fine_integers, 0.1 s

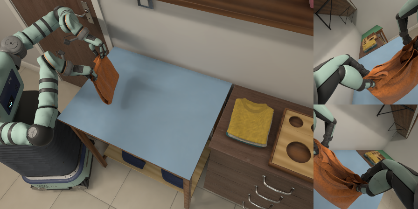R 547 21 262, 20 18 -96, 98 -12 18, 3, tips 13 26 105, 20 41 105, 4 42 106. L 568 150 262, 13 -24 -96, -97 19 -18, 3, tips 13 -26 106, 19 -41 105, 5 -42 106. Base. Camera 917 -712 1125, -8 55 -83, 100 0 -10
54673,2101,26174,-23101,-20804,-4298,290,1342,2590,10527,1967,4071,10505,443,4210,10573,56822,14980,26163,19287,-23815,4178,286,1284,-2634,10558,1872,-4120,10525,475,-4239,10626,0,0,0

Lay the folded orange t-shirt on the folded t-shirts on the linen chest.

53419,1816,26615,-22584,-21234,-4150,0,1423,4795,9770,1531,2726,9826,424,3586,10240,54970,14714,26597,19804,-23362,4121,0,1477,-4992,9739,1551,-2646,9833,421,-3408,10136,3,-3,-2
